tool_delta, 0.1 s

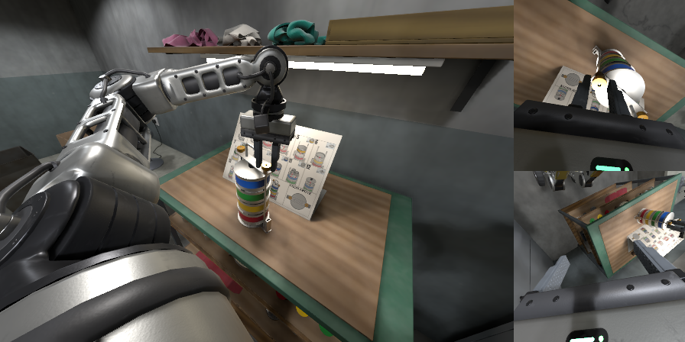R 309 86 -162, -26 85 46, -66 -50 55, 110. L 24 234 358, 0 100 0, -91 0 41, 29. Base. Head 49 35. Camera 1353, 0 58 81, 100 0 0

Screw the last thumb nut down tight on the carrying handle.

R500500500 L500500500500500457509 B500500500 E500500
